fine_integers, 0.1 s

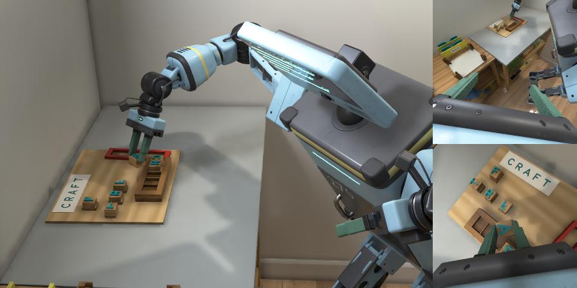R 454 -543 98, 43 14 -89, 30 -96 0, 32. L 352 310 331, 18 -76 -62, -97 -3 -24, 110. Base. Camera 1004 1005 993, -41 -78 -47, -88 48 -4
45388,-54339,9849,-29519,-4462,-7093,3195,35190,31000,33095,16928,-18396,10516,11000,0,0,0

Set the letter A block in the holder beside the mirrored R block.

44180,-53717,9854,-27901,-9013,-6598,2395,35196,31000,33086,16932,-18402,10509,11000,-2,-20,-1
